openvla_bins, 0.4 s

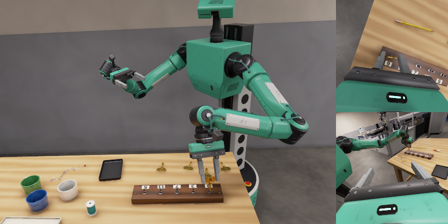R -166 -147 1210, 75 41 -52, -66 39 -64, 110. L 141 220 819, 12 99 -5, -98 12 -13, 38. Camera 626, -4 -91 -41

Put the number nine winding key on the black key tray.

128 128 128 128 128 128 255 128 123 126 128 128 129 66
